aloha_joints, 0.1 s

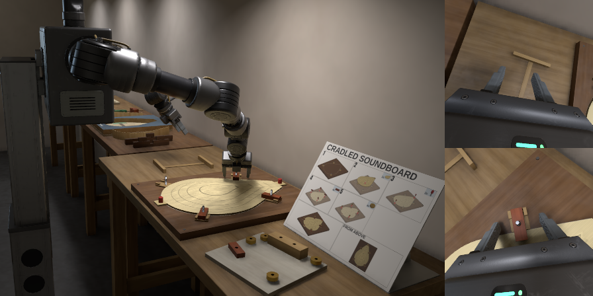R joints 75 5 -115 61 -22 3 -95, 642 45 48, 27 55 -79, 90 -44 0, 82. L joints 82 64 -106 119 -46 -45 -43, 532 401 154, 60 8 -80, 13 -99 0, 56. Torso joints 919. Base. Camera -91 -1453 593, 39 88 -26, 92 -40 4
[1.429, 1.122, -1.848, 2.073, -0.802, -0.779, -0.743, 0.51, 1.306, 0.090, -2.015, 1.057, -0.380, 0.046, -1.652, 0.74, 0.919, 0.000, 0.000, 0.000]

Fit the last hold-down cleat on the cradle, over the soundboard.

[1.429, 1.123, -1.849, 2.074, -0.802, -0.780, -0.743, 0.51, 1.331, 0.105, -2.005, 1.101, -0.397, 0.031, -1.637, 0.74, 0.919, 0.000, 0.000, 0.000]
